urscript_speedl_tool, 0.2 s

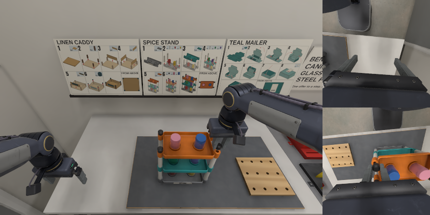R 213 469 327, 0 100 0, -100 0 0, 22. L -347 570 243, 0 100 0, -100 0 0, 110. Base. Head 0 41. Camera 788, 0 66 75, 100 0 0

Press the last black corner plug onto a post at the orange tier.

speedl(in_tool([-0.001, -0.008, 0.003, 0.00, 0.00, 0.00]), a=5) # right
rq_move(255) # right
speedl(in_tool([0.000, 0.000, 0.000, 0.00, 0.00, 0.00]), a=5) # left
rq_move(0) # left
set_base([0.000, 0.000, 0.00])
set_head([0.00, 0.00])
